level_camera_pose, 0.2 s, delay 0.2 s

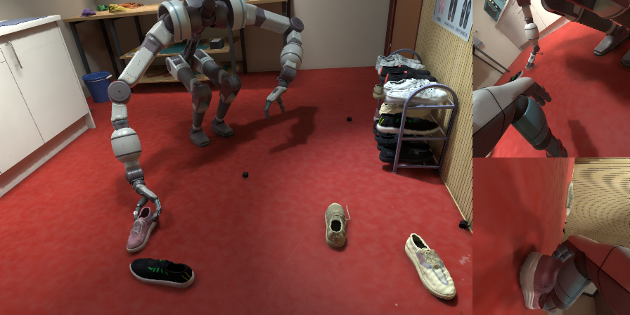R -571 1046 1254, -17 47 -86, 98 -1 -20, 77, tips 22 10 153, 30 108 155, 6 107 155. L 155 860 1944, 6 99 -9, 84 0 55, 108, tips 22 6 154, 30 -122 155, 6 -122 154. Base. Camera 1109, -6 51 86, 99 11 0
R357761563483547414598499480077t500500500i500500500m500500500 L539715736506599491584500555108t500500500i500500500m500500500 B500500500

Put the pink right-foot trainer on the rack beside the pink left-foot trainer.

R357766563482547414598499479052t500507500i500492500m500493500
